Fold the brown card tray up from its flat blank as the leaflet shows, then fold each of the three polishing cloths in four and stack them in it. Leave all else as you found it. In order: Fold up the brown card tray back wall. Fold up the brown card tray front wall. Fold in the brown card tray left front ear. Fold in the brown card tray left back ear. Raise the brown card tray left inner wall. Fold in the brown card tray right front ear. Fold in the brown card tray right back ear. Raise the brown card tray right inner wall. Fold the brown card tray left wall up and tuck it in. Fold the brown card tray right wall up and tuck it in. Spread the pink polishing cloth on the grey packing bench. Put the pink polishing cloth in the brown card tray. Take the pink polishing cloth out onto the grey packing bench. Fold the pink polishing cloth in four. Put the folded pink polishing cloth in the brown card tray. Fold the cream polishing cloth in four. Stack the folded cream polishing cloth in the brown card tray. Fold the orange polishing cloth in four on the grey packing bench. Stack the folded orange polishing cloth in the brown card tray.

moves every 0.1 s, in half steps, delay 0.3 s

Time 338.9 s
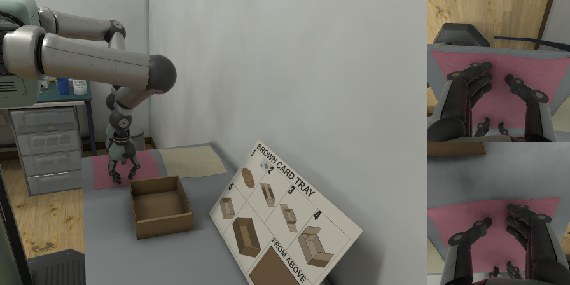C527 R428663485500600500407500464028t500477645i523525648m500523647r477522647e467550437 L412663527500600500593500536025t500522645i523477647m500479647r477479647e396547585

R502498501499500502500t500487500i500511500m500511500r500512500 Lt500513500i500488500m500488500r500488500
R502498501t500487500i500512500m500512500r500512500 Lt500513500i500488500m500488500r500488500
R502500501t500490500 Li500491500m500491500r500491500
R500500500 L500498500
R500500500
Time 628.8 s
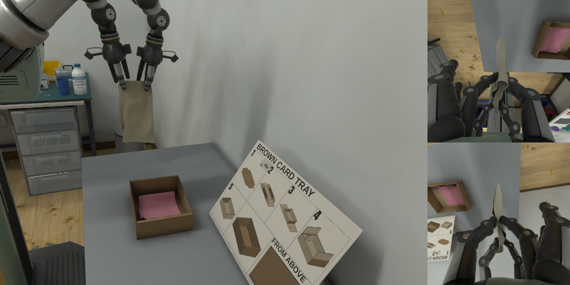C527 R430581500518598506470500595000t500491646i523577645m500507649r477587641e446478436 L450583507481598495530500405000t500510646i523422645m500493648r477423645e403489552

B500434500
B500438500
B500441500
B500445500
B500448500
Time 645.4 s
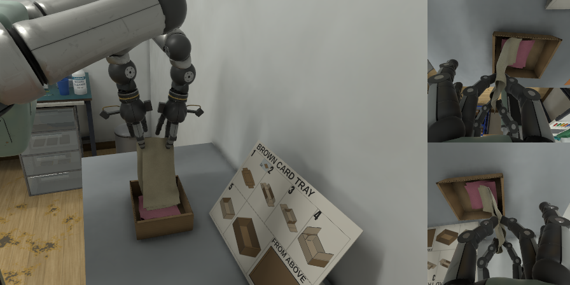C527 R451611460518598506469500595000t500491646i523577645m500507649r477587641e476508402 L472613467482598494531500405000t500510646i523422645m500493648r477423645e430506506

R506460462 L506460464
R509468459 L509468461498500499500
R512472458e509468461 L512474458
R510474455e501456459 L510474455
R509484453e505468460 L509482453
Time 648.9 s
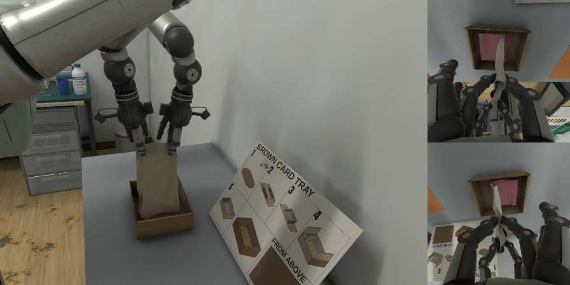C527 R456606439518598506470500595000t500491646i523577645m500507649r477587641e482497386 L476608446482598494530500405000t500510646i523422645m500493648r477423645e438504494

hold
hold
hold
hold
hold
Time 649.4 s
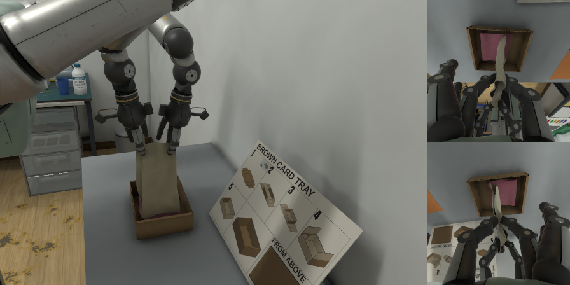C527 R456607440518598506470500595000t500491646i523577645m500507649r477587641e481497387 L476608446482598494530500405000t500510646i523422645m500493648r477423645e437504494

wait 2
R495510511 L495510509
R490520522 L492520521
R488526528 L490526528
R490524528e488516530 L490524528
R491524526 L491524526
R490524522 L490524522
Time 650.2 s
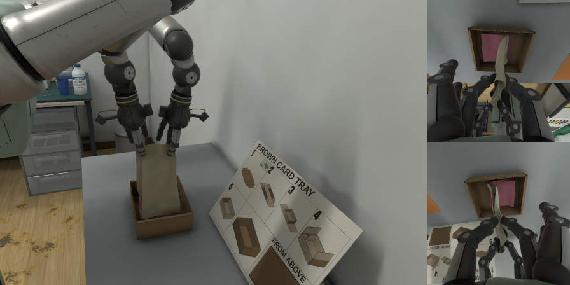C527 R455610443518598506470500595000t500491646i523577645m500507649r477587641e480500391 L475612450482598494530500405000t500510646i523422645m500493648r477423645e437506497

R490526520 L490524520
R492526521 L490526520
R492526521 L492526521
R490526520 L492526521
R492528521 L492528521
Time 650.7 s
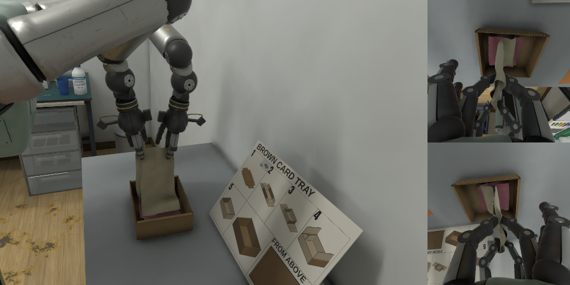C527 R453617450518598506470500595000t500491646i523577645m500507649r477587641e477505399 L473619456482598494530500405000t500510646i523422645m500493648r477423645e435510501

R492530521 L492530521
R495532519 L494532521
R495532519 L495532519
R496528513 L497528512
R498526508 L498524508
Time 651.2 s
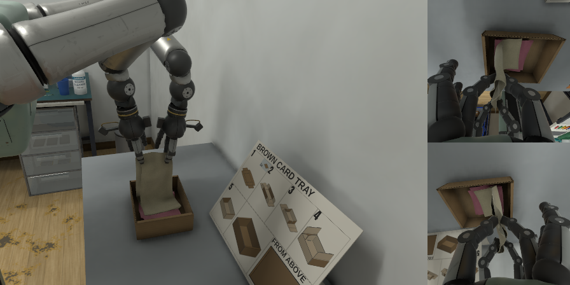C527 R451625456518598506470500595000t500491646i523577645m500507649r477587641e474512405 L472627463482598494530500405000t500510646i523422645m500493648r477423645e435515505

R499524504e505532505 L499522504
R499520502e510536501 L499520502
R500512500 L498514499
R498504499 L498504499
hold
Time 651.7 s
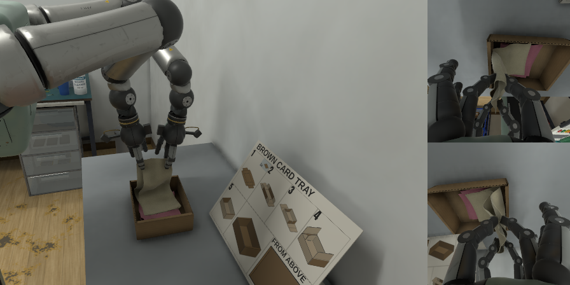C527 R450633460518598506470500595000t500491646i523577645m500507649r477587641e474520408 L471635466482598494530500405000t500510646i523422645m500493648r477423645e435519506

hold
hold
hold
hold
hold
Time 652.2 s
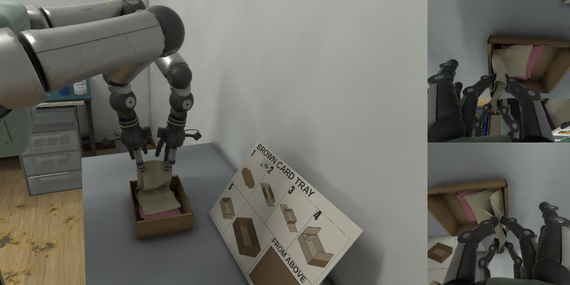C527 R450634460518598506470500595000t500491646i523577645m500507649r477587641e474521408 L471636466482598494530500405000t500510646i523422645m500493648r477423645e435520506

hold
L499498496
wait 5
R501470488e512494487 L500468492500498500500
R505440481e523474471 L504440485
R506426477500500500500 L506428479
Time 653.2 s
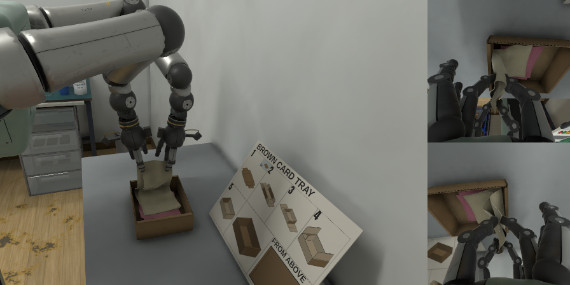C527 R450634460518598506470500595000t500491646i523577645m500507649r477587641e474521408 L471636466482598494530500405000t500510646i523422645m500493648r477423645e435520506

R504428476 L504430476
R509428469 L509428469
R511428461e512440456 L510428463501500502500e504456470
R512428456e510434451 L512426456
R512430456e504432449 L513430454
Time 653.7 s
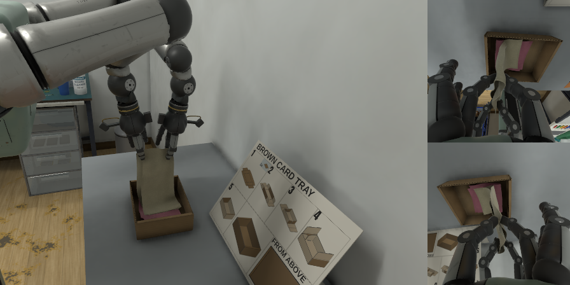C527 R452616454519598506470500595000t500491646i523577645m500507649r477587641e479511400 L473618461482598494531499405000t500510646i523422645m500493648r477423645e433510504

R510444457e499438452 L510446455
R509460459e502456457 L509462459
R509470461e510472457 L508468463
R511472461 L511470460
R512482458 L510482457
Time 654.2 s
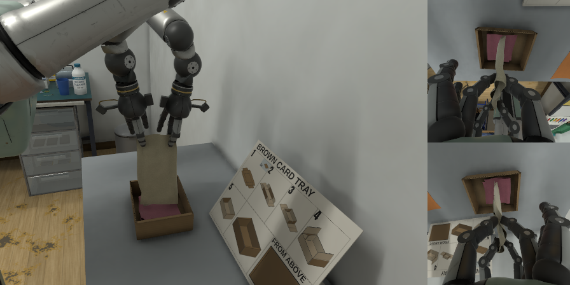C527 R455601443519598506470500595000t500491646i523577645m500507649r477587641e480494387 L476603450481598494531500405000t500510646i523422645m500493648r477423645e435500496

R511492453 L510494455
R511498453 L510498455
R510498455 L510498455
R510498457 L510498455
R509498459 L510500457
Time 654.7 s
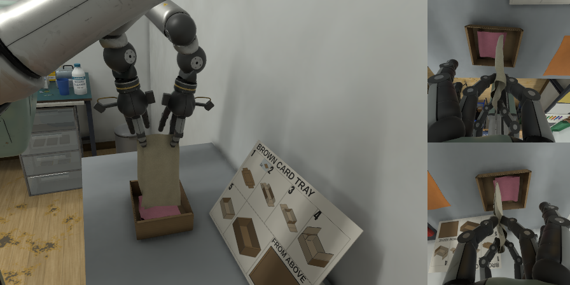C527 R459597432518598506470500595000t500491646i523577645m500507649r477587641e483491375 L480599439481598494531500405000t500510646i523422645m500493648r477423645e439499487

R507500467 L507502469
R504504476e505500481 L504502478
R502506484 L502504484
R501504488 L502506486
R500506492 L500506492
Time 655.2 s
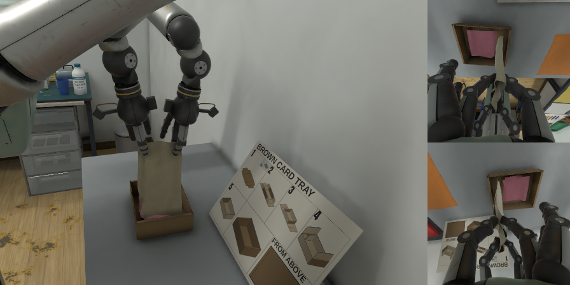C527 R462597422518598506470500595000t500491646i523577645m500507649r477587641e486491367 L483599429481598494531500405000t500510646i523422645m500493648r477423645e442501480

R499508496 L499506498
R498508499 L498508501
R496508501 L498508501
R495508505 L496508505
R496510507 L496510507
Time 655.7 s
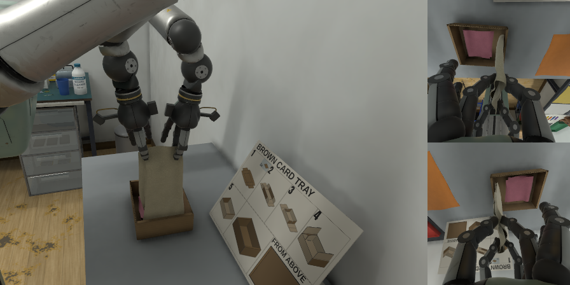C527 R462599420518598506470500595000t500491646i523577645m500507649r477587641e487492366 L483601427481598494531500405000t500510646i523422645m500493648r477423645e444502478

R495510509 L493512509
R495510511 L493510509
R492508514 L492508514
R491506518 L490506520
R490504522 L490504522
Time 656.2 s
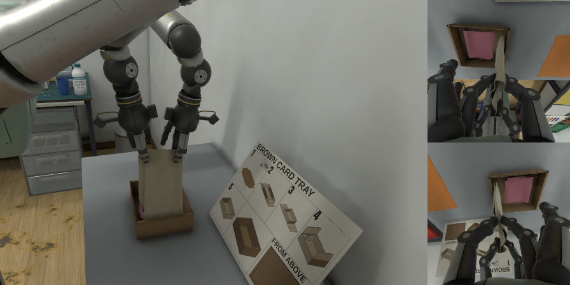C527 R462602422518598506470500595000t500491646i523577645m500507649r477587641e488494369 L483604429481598494531500405000t500510646i523422645m500493648r477423645e444504480

R490504522500498500500 L490502522
R490504522 L490504522
R490504522 L490504522
R492508521 L490508520
R491512518 L491510518
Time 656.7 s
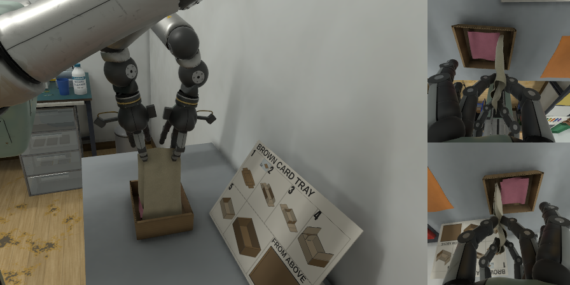C527 R460604428518598505469500595000t500491646i523577645m500507649r477587641e486496375 L481606435481598494531500405000t500510646i523422645m500493648r477423645e442504485

R491512518e494506521 L491512518
R493512519 L493512519
R492516523 L490516522
R489522524 L489520524
R489522524 L489522526
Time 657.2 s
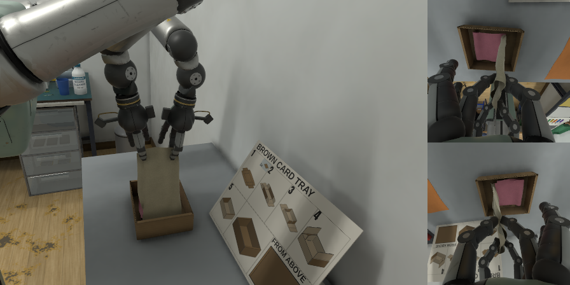C527 R458607434518598505469500595000t500491646i523577645m500507649r477587641e485498382 L479609441481598494531500405000t500510646i523422645m500493648r477423645e441505489

R489522524 L491522525
R489522524 L490524522
R490524522 L490524522
R490524520 L490522522
R490524522 L490524522
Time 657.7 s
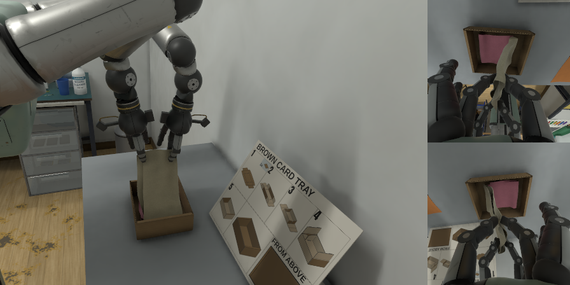C527 R456614441518598505469501595000t500491646i523577645m500507649r477587641e483503390 L476616448481598494531500405000t500510646i523422645m500493648r477423645e439509494

R490524522 L490524522
R492524523 L492524523
R492526523e496532522 L492524523
R493528525 L491528525
R491528526 L491528526
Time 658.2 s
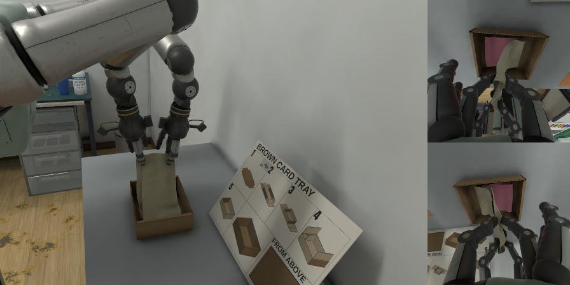C527 R453621448518598505469501595000t500491646i523577645m500507649r477587641e480509397 L474623454481598494531500405000t500510646i523422645m500493648r477423645e438512499

R491528526 L493528527
R491530525 L493528525
R495528519 L492528521
R497516510 L495518511
R498504501
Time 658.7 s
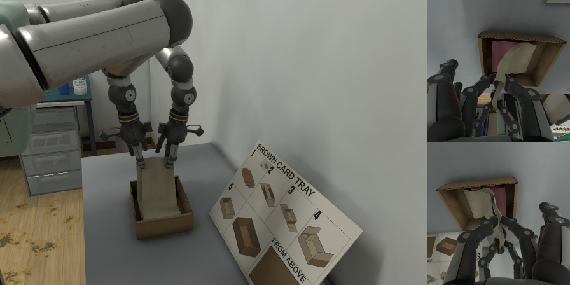C527 R452629455518598505469501595000t500491646i523577645m500507649r477587641e477517404 L473630461481598494531500405000t500510646i523422645m500493648r477423645e437517503

hold
hold
hold
hold
hold
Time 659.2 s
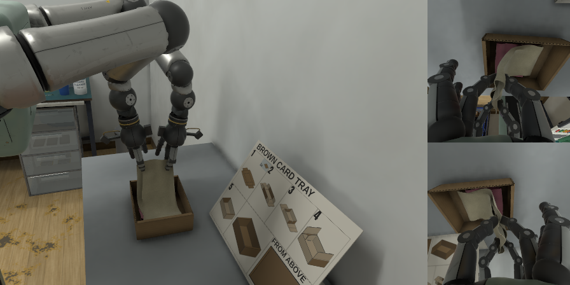C527 R451631456518598506469500595000t500491646i523577645m500507649r477587641e477518405 L472633463481598494531500405000t500510646i523422645m500493648r477423645e436518503

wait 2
R499498498 L499496498
R498490499 L498488499
R497482503 L498482501
R497478503500502500500 L497478503
R497476503 L497478503501500498500
R499478504 L497478503e493482502
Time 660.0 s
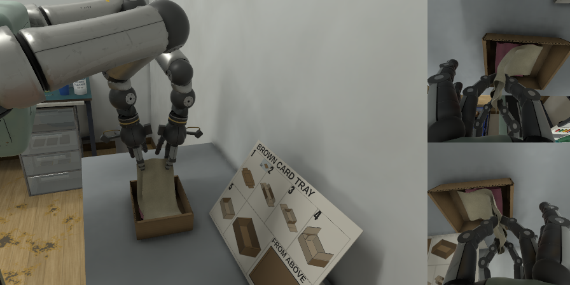C527 R451629457518598506469500595000t500491646i523577645m500507649r477587641e476517405 L472631463481598494531500405000t500510646i523422645m500493648r477423645e436517504

R497478503 L497476503
R497478503 L497476503
R498480501 L498480501
R498486499 L498486499
hold
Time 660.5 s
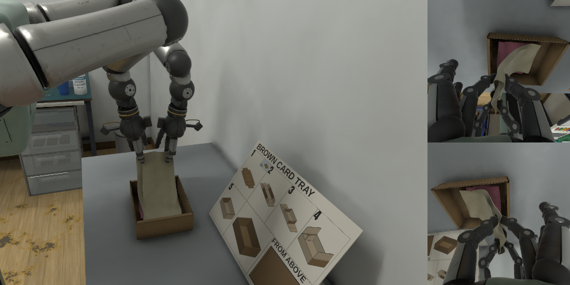C527 R451623458518598505470500595000t500491646i523577645m500507649r477587641e476514405 L472625465482598494531500405000t500510646i523422645m500493648r477423645e433512505

R499498498 L499498498
hold
hold
hold
hold
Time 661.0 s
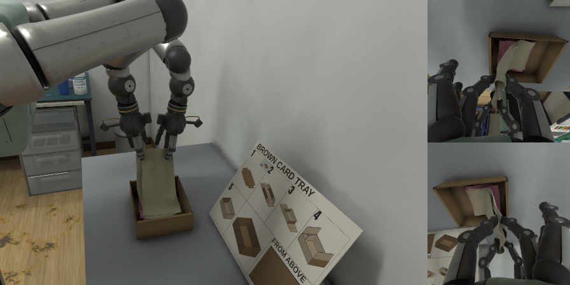C527 R451622459518598505470500595000t500491646i523577645m500507649r477587641e476513404 L471624465482598494531500405000t500510646i523422645m500493648r477423645e433511506

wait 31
R498512501 L497512503500502500500
R496526507502500501500 L496526507
R497532512e492522514 L497532510
R497530510 L497530510
R497526503 L497528503
R499522496502500501500e511528497 L499522498
R500520494504500501500e517534492 L502520494502500501500
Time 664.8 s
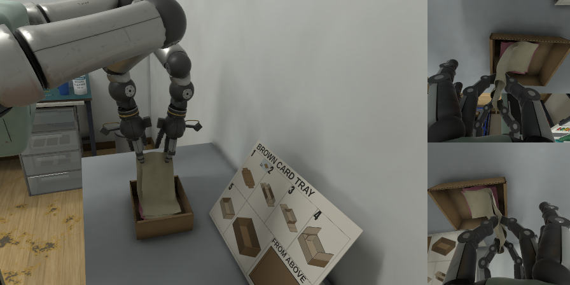C527 R450628461518598506470500595000t500491646i523577645m500507649r477587641e474518407 L471629467482598494530500405000t500510646i523422645m500493648r477423645e434515506

R502520492504500501500e517532490 L502520492504500501500e512524493
R506518487504500501500e518522486 L504516487506500502500e516526488
R507514481506500502500 L505512483506500502500e520524481
R506510479508500502500 L506510479506500502500
R504508476508500502500 L505510474508500502500
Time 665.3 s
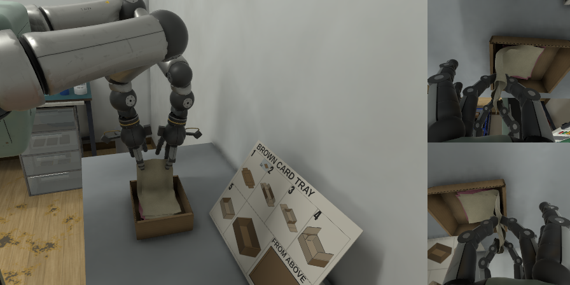C527 R451634460517598508470497595000t500491646i523577645m500507649r477587641e477524406 L471636467481598496530502405000t500510646i523422645m500493648r477423645e436521505

R507510473508500502500 L507510475508500502500
R508512471510500503500 L509510475508500502500
R507512473510500503500 L509510475510500503500
R508512471510500503500 L507512473510500503500
R510512472510500503500 L507512473510500503500
